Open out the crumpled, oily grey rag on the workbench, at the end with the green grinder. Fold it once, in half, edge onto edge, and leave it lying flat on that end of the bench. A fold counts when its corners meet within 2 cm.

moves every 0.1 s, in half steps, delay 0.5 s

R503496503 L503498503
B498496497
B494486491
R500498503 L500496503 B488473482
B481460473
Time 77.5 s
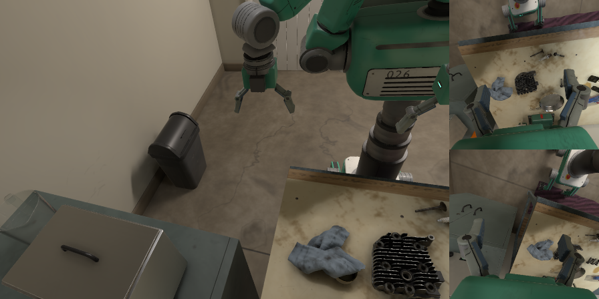C545 R504608385500600500597500476116e575525423 L585604345500600500597500476116e661532379

B476449466
B473443462
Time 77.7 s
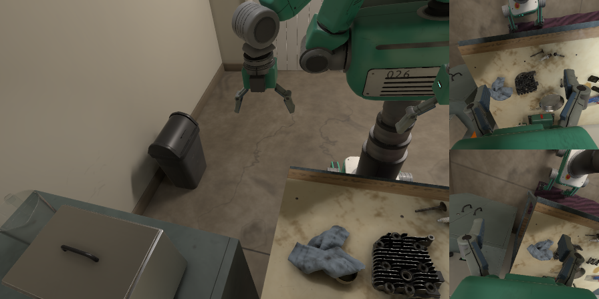C545 R504607385500600500597500476116e575525423 L585604345500600500597500476116e661532379

B473442461
B473446462
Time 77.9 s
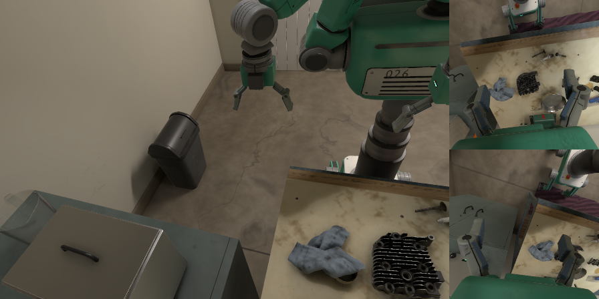C545 R503607387500600501597500475116e573525425 L584604346500600500597500475116e659532380

B476453466
B481463473
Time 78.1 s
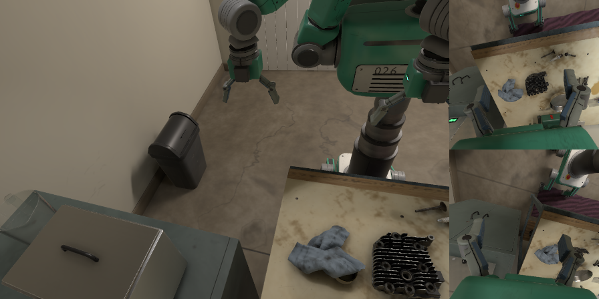C545 R493607400500600501596501471116e565524432 L572604355499600500596501471116e650532384

B487475481
B494488490
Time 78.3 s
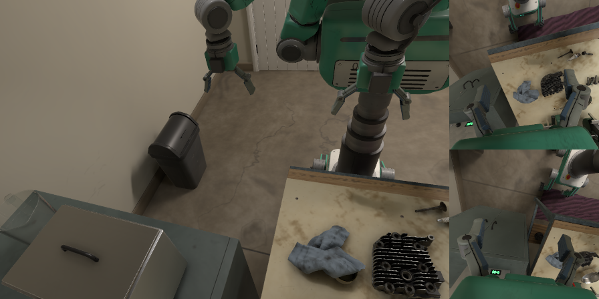C545 R478608417501600500594499465116e554524443 L554604368500600500594500465116e636532391

hold
hold
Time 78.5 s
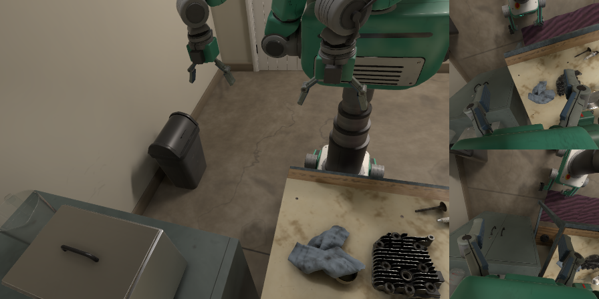C545 R466608433501600500592499460116e545524455 L539604380501600500592499460116e624532398

hold
hold
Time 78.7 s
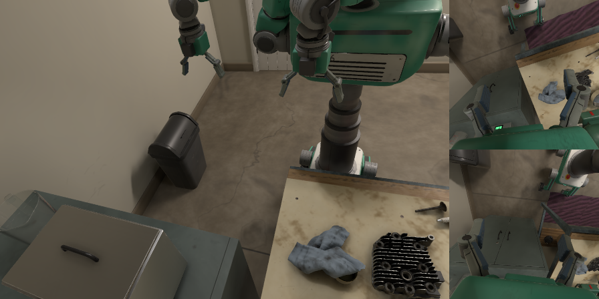C545 R460608444501600500590499457116e540525464 L531604389501600499590499457116e616532404

hold
hold
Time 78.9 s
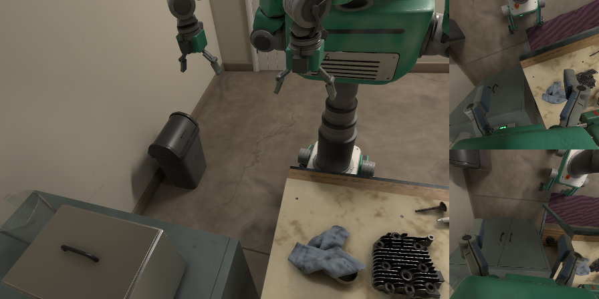C545 R459608447501600500590499456116e539525468 L530604391501600500590499456116e614531406

hold
hold
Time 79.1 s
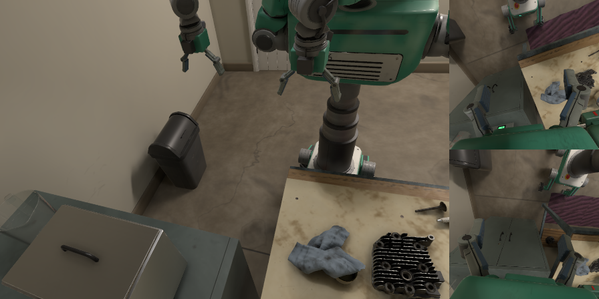C545 R462607445500600501590500456116e540525468 L532604388500600500590500456116e615531405

hold
hold
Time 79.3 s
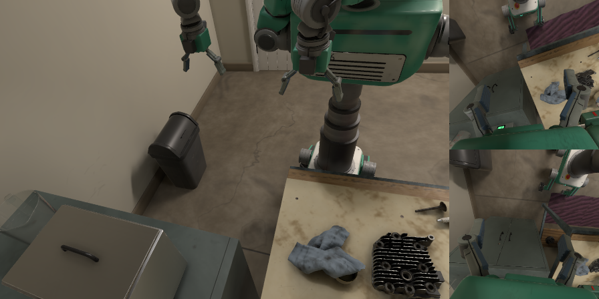C545 R462607445500600501590500456116e539525468 L533604389500600500590500456116e614531405

R502498496499498501500 L506500494501500501500 B500500500
R499500490496494501495 L507504487501500504492
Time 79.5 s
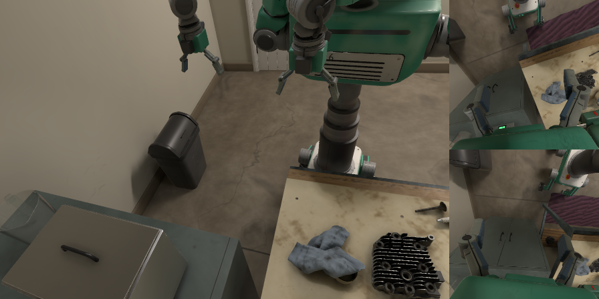C545 R460608446501600500590500456116e537525468 L531604390500600500590500456116e612532406

R496504479493488504500 L512512475503500509500
R494506470489484505489e484498501 L517518462504498510482
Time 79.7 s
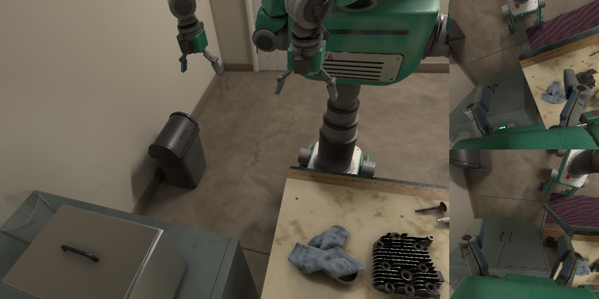C545 R459608446501600500590499456116e537525468 L530604390500600500590500456116e612532406

R493508457486478505500e479496501 L523524448507498513500
R490510449481472507481e467494506 L526528434508500517481
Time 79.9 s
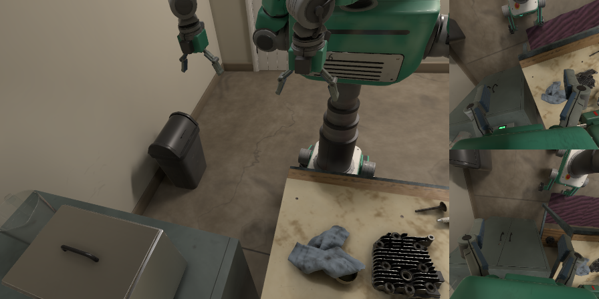C545 R460608446501600500590500456116e537525468 L531604390500600500590500456116e613532406

R486512439479468507500e453490514 L530534424509498521500
R485514435474464505492e439488520 L533538419511498523488
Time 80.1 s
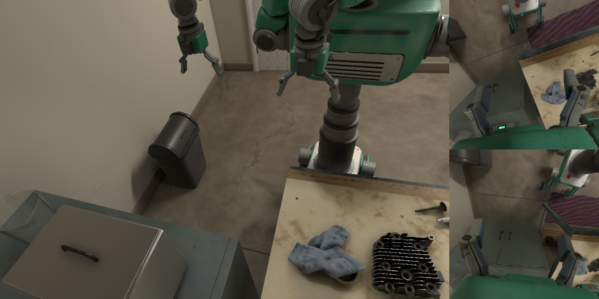C545 R459608444500600499591499459116e536524468 L531605388498600501590502456116e613532405

R485516435473464504500 L533540416509498524500
R485516435474464502493 L532540417509498524490
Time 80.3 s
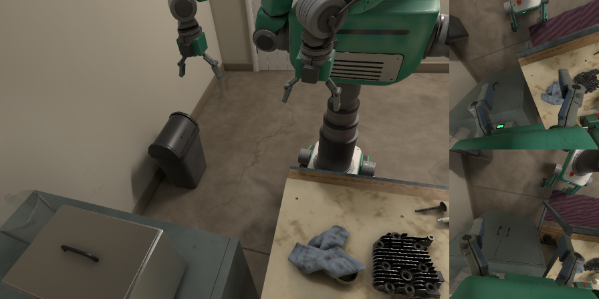C545 R458609441498600494594500465114e535524469 L533607384495600502590506457098e616532402

R492516433473464501500 L529540420508498523500
R504514435473464498493 L527542421509498521492
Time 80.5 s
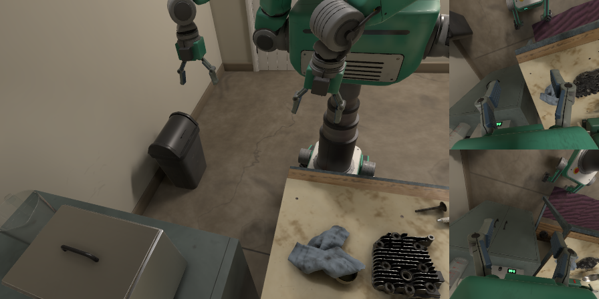C545 R457611435497599488597500475097e533523469 L535611376488599506589513457087e619533396

R519512438472464496500 L523546426511498523500
R531510437472464496493 L520546431509500524495
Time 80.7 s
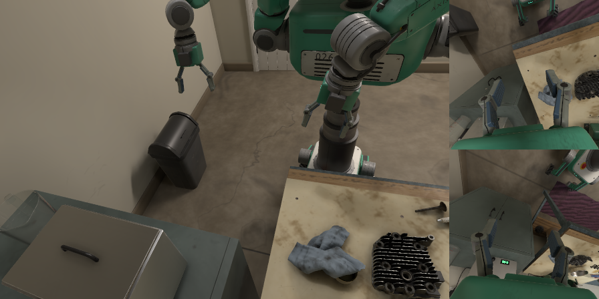C545 R455613428498598479599499488089e527522472 L538615368480598510588522459075e625535388

R547510439472464494500e420514523 L514548437509500524500
R559510441472466491493 L511548439509498524495
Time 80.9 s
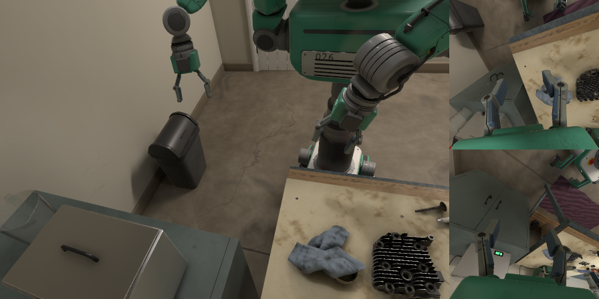C545 R453614423500596472600499497082e519521474 L540618361474596512587529460065e631539380

R567508442473466489500 L509552442509498524500
R571508441473466487493 L507552444509498524495
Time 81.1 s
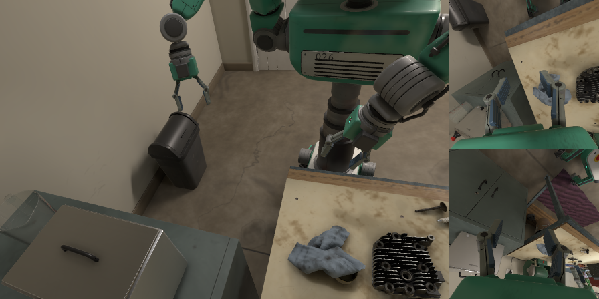C545 R453616414506592462599499513075e510521478 L543624351465592516584539462056e636544373

R572508442475466485500 L504552446509498524500
R572508442474466484494e414546482 L506552445509498524496
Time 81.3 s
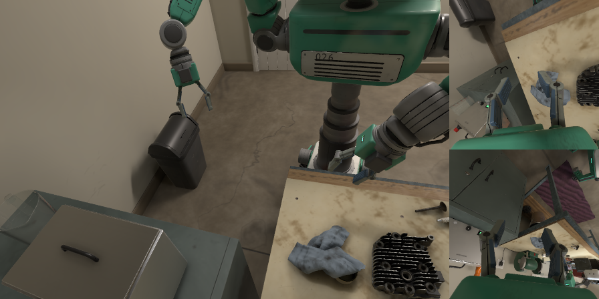C545 R457618407513588454597500526068e502521482 L545629344457588520580547463051e641551366

R566506445476468484500e423550471 L506548448508500523500
R561506451479470484496 L505544453508500520500
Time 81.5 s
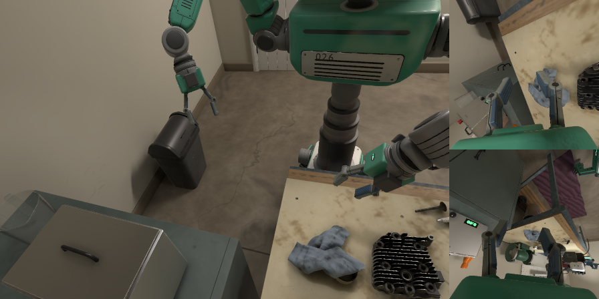C545 R463619401521583448593500537060e494523484 L545635337450583523576555466046e644558360

R551504460485476487500 L505536462507498519500
R540504470488482487500 L504528472505498514497
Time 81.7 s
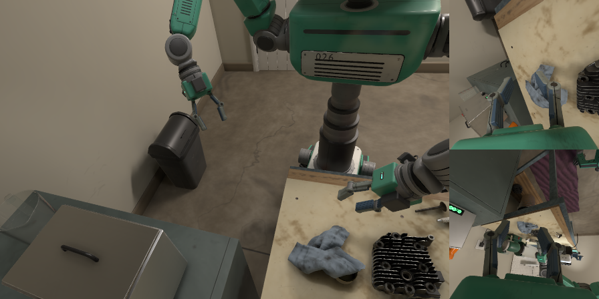C545 R468620396529578445589500546053e486526486 L546639333445579525573561468041e647567355

R530502480492486491500 L505516482504498510500
R519500488494490494500 L502508490501500507500
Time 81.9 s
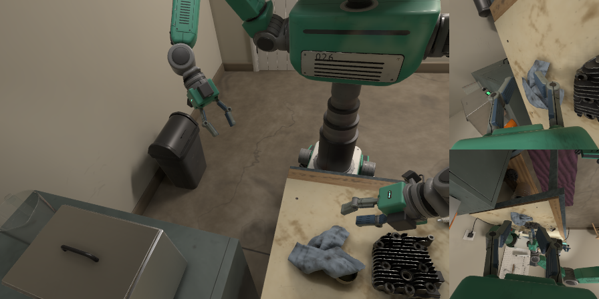C545 R476621389542570442581500559047e478530485 L546646326437572528566569471037e650576351

R510498496 L502502496
hold
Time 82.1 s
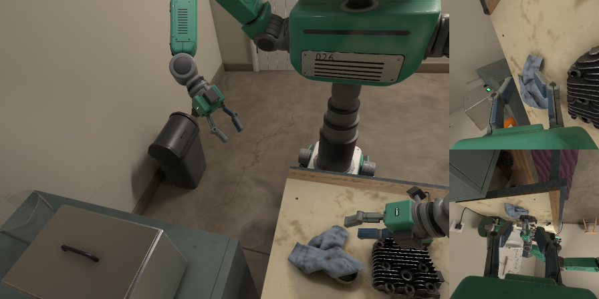C545 R482622383551563442575500566043e471535482 L546651321432567530561574473037e651584348

R503496503
hold
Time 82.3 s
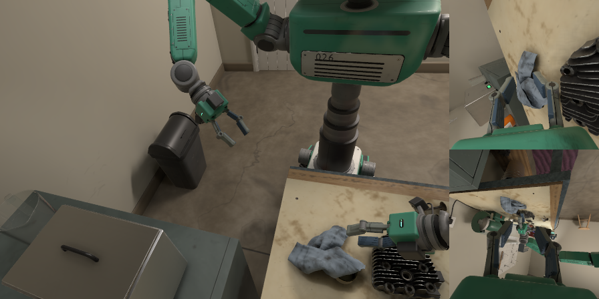C545 R486623380557559443571500571043e466539480 L546654318429563531558578475034e652590346

hold
hold
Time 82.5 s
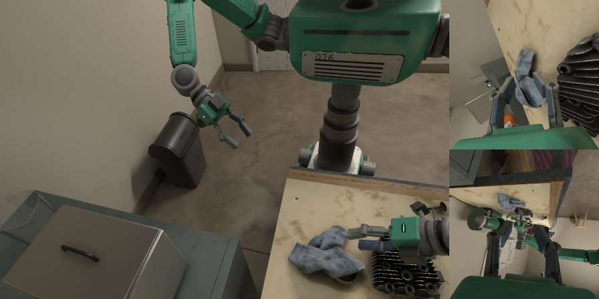C545 R487623379560558444569500573043e464541478 L546655317427561531556579475034e652593346

R503496503 L501494504
hold
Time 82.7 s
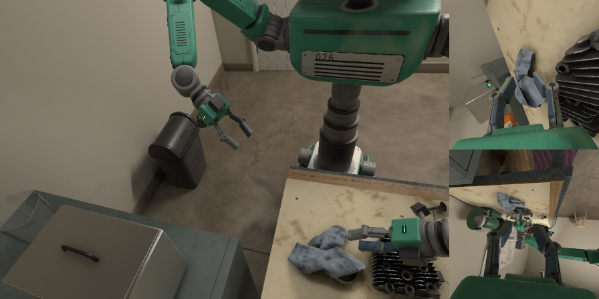C545 R487623379560557444568500573043e464541478 L546655317427561531556579475034e652593346

R503494503 L501494504
hold
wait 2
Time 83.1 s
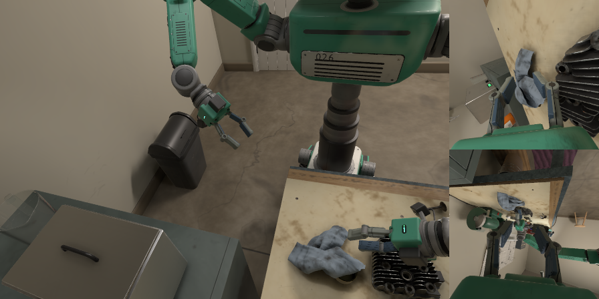C545 R487623379560557444569500573043e464541478 L546655317427561531556579475034e652593346

L497502503
L491510503
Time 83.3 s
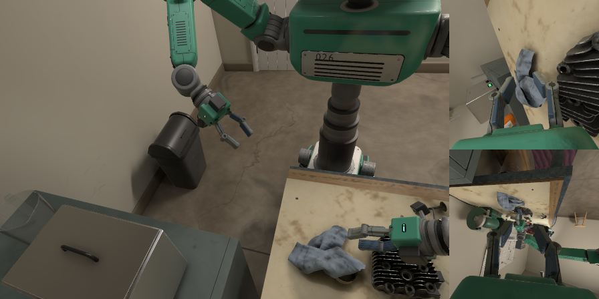C545 R487623379560557444569500573043e464541478 L546655317427561531556579475034e652593346

L486520502
L482524504
L480522505
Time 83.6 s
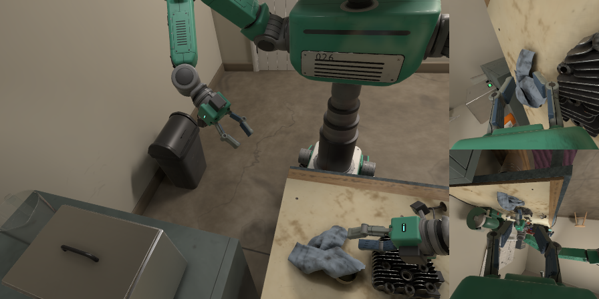C545 R487623379560557444569500573043e464541478 L546655317427561531556579475034e652593346

L481524507
L480522508
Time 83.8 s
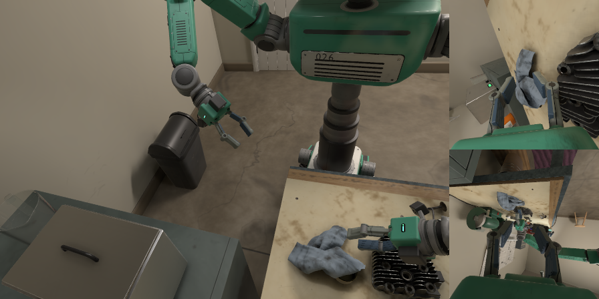C545 R487623379560558444569500573043e464541478 L546655317428561531556579475034e652593346

R500498500 L484508510
L487494512e493514498
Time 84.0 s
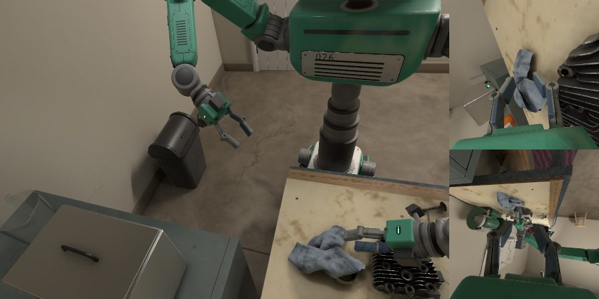C545 R487623379560558444569500573043e464541478 L544657317427561531556579475034e650594345

L490490515503500503500e496514498
L495486515503500506500e504510499
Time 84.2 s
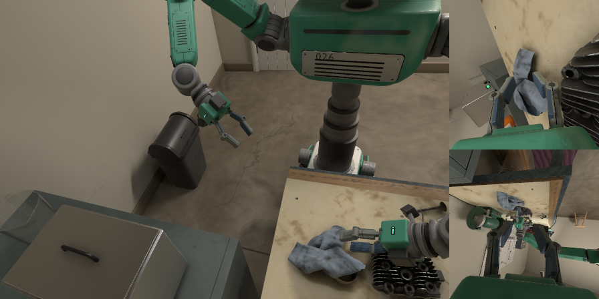C545 R488622379560557444569500573043e464541478 L542659318428562531556579475034e648595345

L501484518503500509500e511500500
L504482521504500510500e520506500
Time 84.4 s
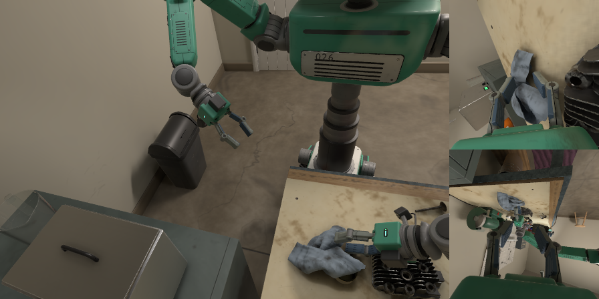C545 R487623379560557444569500573043e464541478 L540661318428562531557579475034e646597345

L506486524504500510500
L505490520504500510500
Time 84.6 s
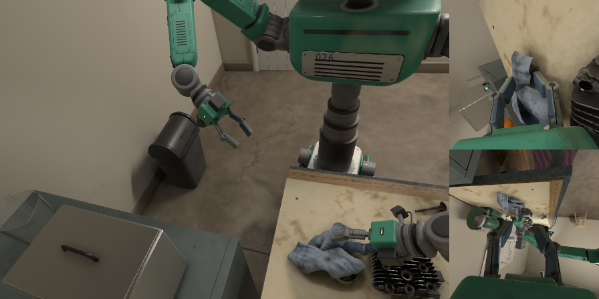C545 R487623379560557444569500573043e464541478 L538661320428561531556579475034e645597345

L504492516
L503494509501500504500
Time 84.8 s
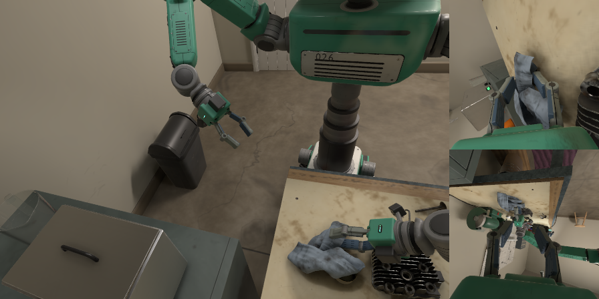C545 R487623379560557444569500573043e464541478 L538660321426560532555580476034e646598345

hold
hold
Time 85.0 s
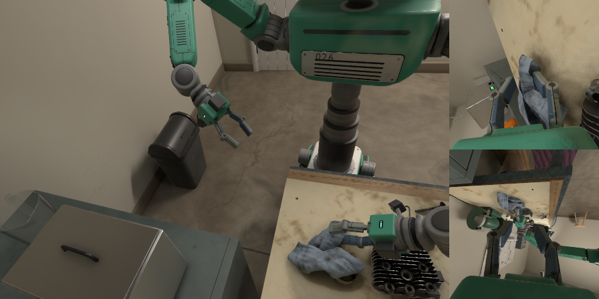C545 R487623379560557444569500573043e464541478 L538658323424557533552583478034e648598345

L504498507
L505498511
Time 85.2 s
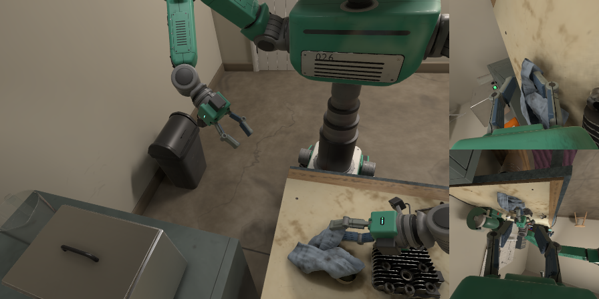C545 R487623379560557444569500573043e464541478 L539658325423554533550584478034e651599345

L508498517
L509498519
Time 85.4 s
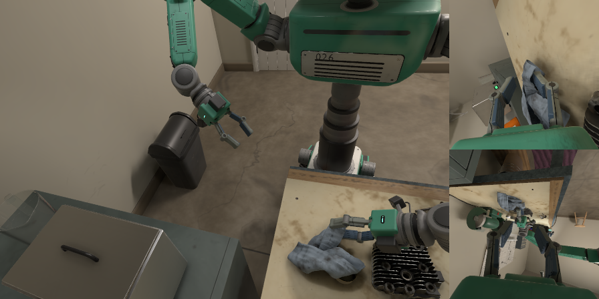C545 R487623379560557444569500573043e464541478 L539658325422553534548585479034e652599345

L508498517
L507496513
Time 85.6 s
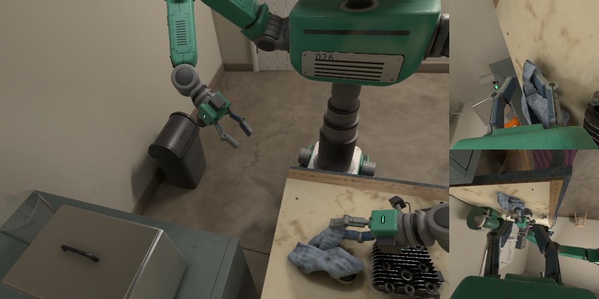C545 R487623379560557444569500573043e464541478 L539658325422553534548585479034e652599345

hold
hold
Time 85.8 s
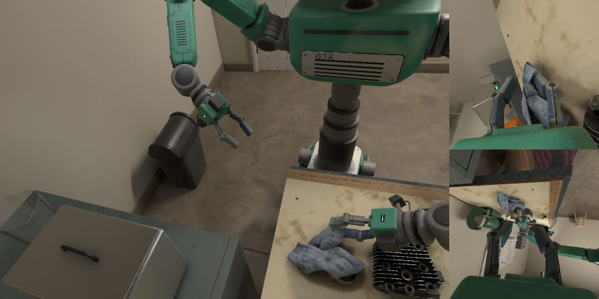C545 R487623379560557444569500573043e464541478 L539658326422553534548585479034e653599345

hold
L501496501500500500466
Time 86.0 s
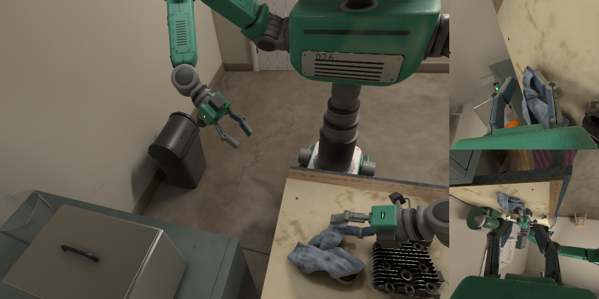C545 R487623379560557444569500573043e464541478 L540658328422553534548585479034e654599345

hold
hold
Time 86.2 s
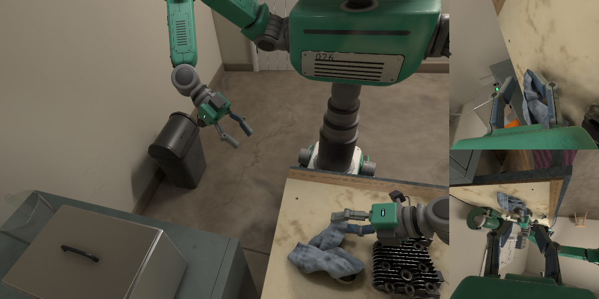C545 R487623379560557444569500573043e464541478 L541658330422553534548585479034e655598345

hold
hold
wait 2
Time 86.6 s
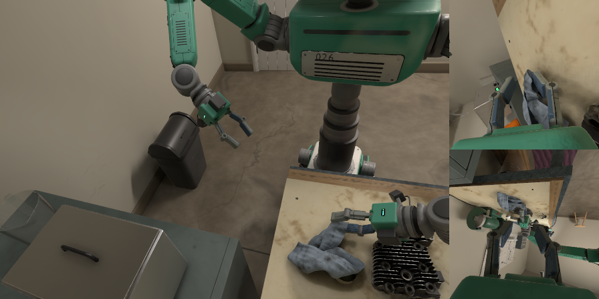C545 R487623379560557444569500573043e464541478 L541658330422553534548585479034e655598345

hold
L501492501499500499500
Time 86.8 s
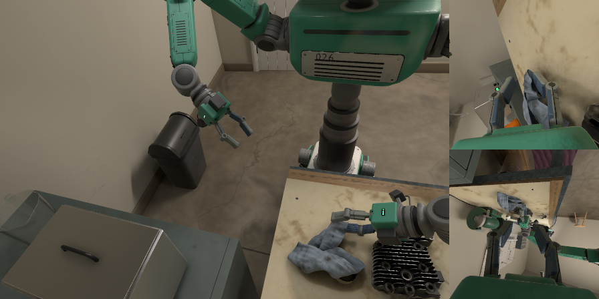C545 R487623379560557444569500573043e464541478 L541658330422553534548585479029e655598345

L500484500499500496500
L497470500497500491500
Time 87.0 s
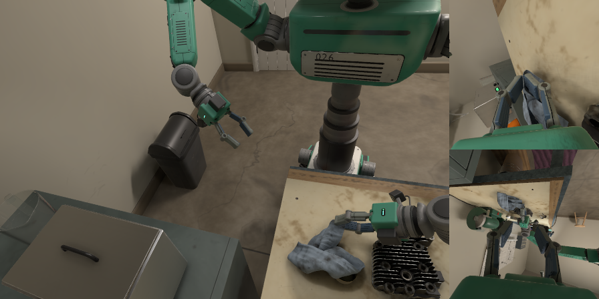C545 R487623379560557444569500573043e464541478 L541658330422553534548585479003e655598345

L497460500495500486500
L494444500492500483500
L494434500491500479500
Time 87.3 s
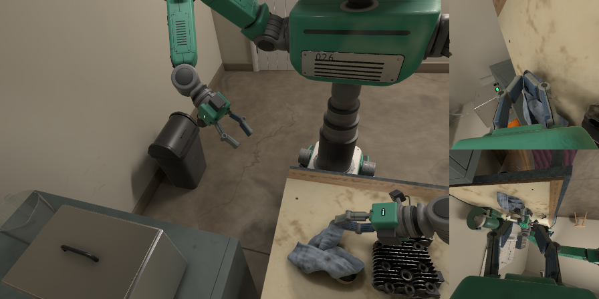C545 R487623379560557444569500573043e464541478 L541658330422553534548585479003e655598345

L492422500488502473500
L493412501485504467500
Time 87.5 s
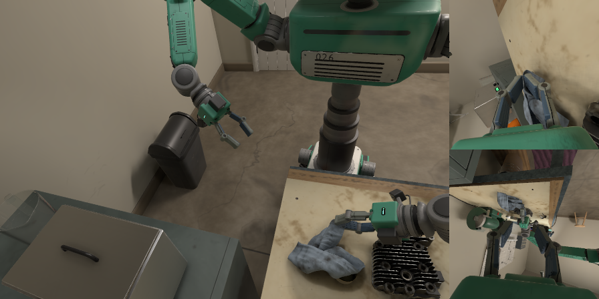C545 R487623379560558444569500573043e464541478 L540657329423554533549584478003e655596345

L491408503484506466500
L493406504484506463500
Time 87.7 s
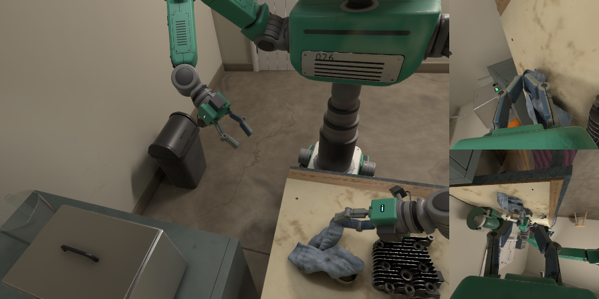C545 R487623379560558444569500573043e464541478 L540653329425558533553582477003e653591346

L494408508483508461500e427436548
L495408513481510463500
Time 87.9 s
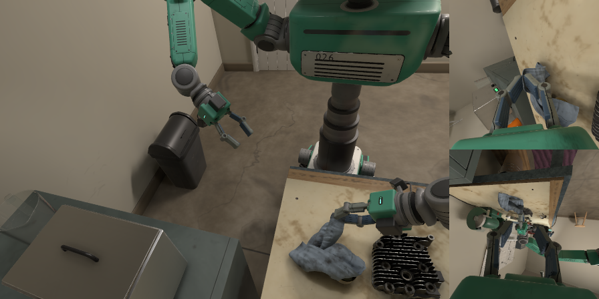C545 R487623379560557444569500573043e464541478 L539647329429564531559577475003e650583348

L498410516483512464500
L498410518481514466500
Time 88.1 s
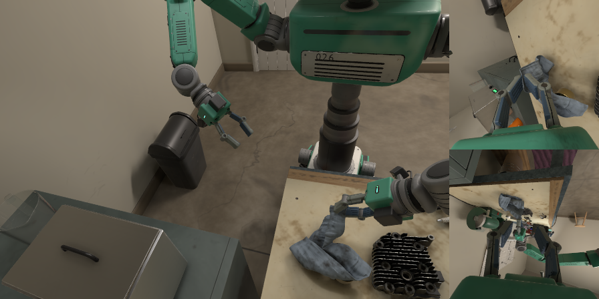C545 R487623379560558444569500573043e464541478 L538638329437573528566569470003e645573352

L499410523481516466500
L502412526481516468500
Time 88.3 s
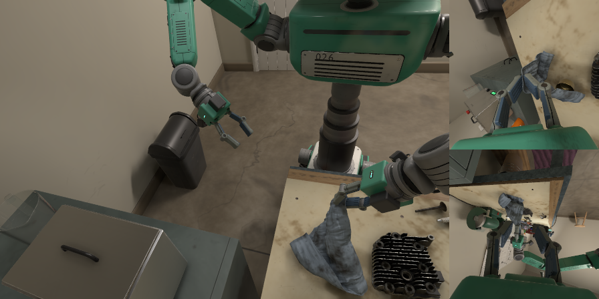C545 R487623379560557444569500573043e464541478 L537629329447581525573558465003e638564357

L504422524482514473500
L504432524485512478500
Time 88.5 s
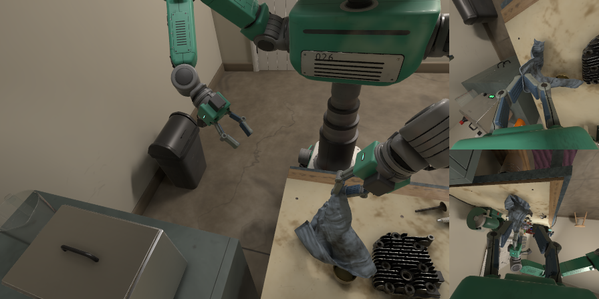C545 R487623379560557444569500573043e464541478 L537620330459589521579545459003e632558362

L504444521488510481500
L505454517490508487500
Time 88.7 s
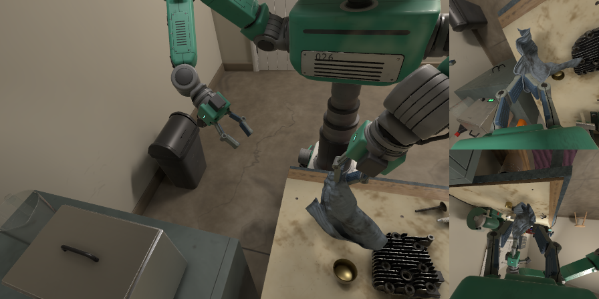C545 R487623379560557444569500573043e464541478 L536611332471594516582533453003e625553368

L505468511493506490500
L505480509494504494500
